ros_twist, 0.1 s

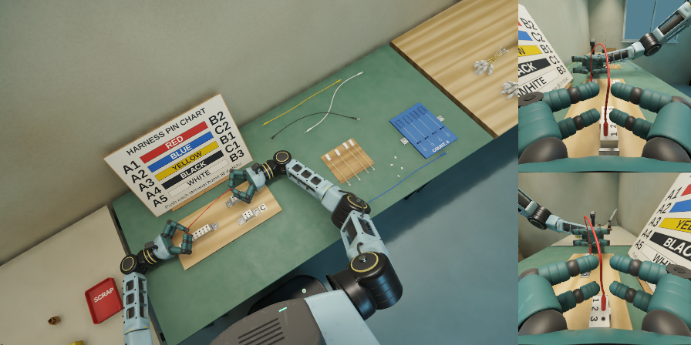R 530 -64 94, 1 100 9, 100 -1 0, 10, tips 19 -13 109, 19 13 109, -19 13 109, -19 -14 109. L 486 111 94, -1 -100 9, -100 1 0, 11, tips 19 14 109, 19 -13 109, -19 -13 109, -19 13 109. Base. Camera 127 -75 1056, 39 -11 -92, -52 -85 -12

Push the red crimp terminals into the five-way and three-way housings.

right_twist: {linear: {x: 0.079, y: -0.003, z: 0.029}, angular: {x: 0.00, y: 0.00, z: 0.00}}
right_gripper: {position: 0.009}
right_thumb: {thumb_x: 0.000, thumb_y: 0.000, thumb_z: 0.000}
right_index: {index_x: 0.000, index_y: 0.000, index_z: 0.000}
right_middle: {middle_x: 0.000, middle_y: 0.000, middle_z: 0.000}
right_ring: {ring_x: 0.000, ring_y: 0.000, ring_z: 0.000}
left_twist: {linear: {x: 0.084, y: -0.009, z: 0.030}, angular: {x: 0.00, y: 0.00, z: 0.00}}
left_gripper: {position: 0.010}
left_thumb: {thumb_x: 0.000, thumb_y: 0.000, thumb_z: 0.000}
left_index: {index_x: 0.000, index_y: 0.000, index_z: 0.000}
left_middle: {middle_x: 0.000, middle_y: 0.000, middle_z: 0.000}
left_ring: {ring_x: 0.000, ring_y: 0.000, ring_z: 0.000}
cmd_vel: {linear: {x: 0.000, y: 0.000}, angular: {z: 0.00}}
